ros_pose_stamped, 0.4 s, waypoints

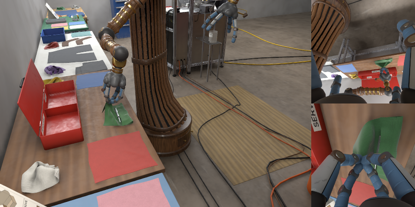R 152 -850 946, -20 -24 -95, 97 8 -22, 4, tips 0 -14 175, 7 -2 172, 0 10 173, -12 2 174. L 561 -263 1241, -29 -18 -94, 94 -22 -25, 195, tips 0 110 179, 146 0 157, 0 -110 179, -146 0 157. Base. Camera 984 -1693 1599, -46 73 -51, 86 51 -3
right_pose: {position: {x: 0.1523, y: -0.8505, z: 0.9462}, orientation: {x: 0.661, y: 0.733, z: -0.158, w: 0.009}}
right_gripper: {position: 0.0041}
right_thumb: {thumb_x: 0.0000, thumb_y: -0.0140, thumb_z: 0.1753}
right_index: {index_x: 0.0073, index_y: -0.0023, index_z: 0.1718}
right_middle: {middle_x: 0.0001, middle_y: 0.0097, middle_z: 0.1731}
right_ring: {ring_x: -0.0118, ring_y: 0.0015, ring_z: 0.1742}
left_pose: {position: {x: 0.5607, y: -0.2629, z: 1.2406}, orientation: {x: -0.762, y: -0.624, z: 0.173, w: 0.021}}
left_gripper: {position: 0.1954}
left_thumb: {thumb_x: 0.0000, thumb_y: 0.1097, thumb_z: 0.1789}
left_index: {index_x: 0.1460, index_y: 0.0000, index_z: 0.1574}
left_middle: {middle_x: 0.0000, middle_y: -0.1098, middle_z: 0.1788}
left_ring: {ring_x: -0.1460, ring_y: 0.0000, ring_z: 0.1574}
base: {forward: 0.0000, left: 0.0000, turn_left: 0.000}

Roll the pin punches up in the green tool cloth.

right_pose: {position: {x: 0.1808, y: -0.8144, z: 0.9453}, orientation: {x: 0.641, y: 0.712, z: -0.285, w: 0.014}}
right_gripper: {position: 0.0000}
right_thumb: {thumb_x: 0.0000, thumb_y: -0.0017, thumb_z: 0.1677}
right_index: {index_x: -0.0063, index_y: 0.0002, index_z: 0.1624}
right_middle: {middle_x: 0.0001, middle_y: -0.0068, middle_z: 0.1621}
right_ring: {ring_x: 0.0072, ring_y: -0.0003, ring_z: 0.1618}
left_pose: {position: {x: 0.5607, y: -0.2627, z: 1.2406}, orientation: {x: -0.762, y: -0.624, z: 0.173, w: 0.020}}
left_index: {index_x: 0.1457, index_y: 0.0000, index_z: 0.1582}
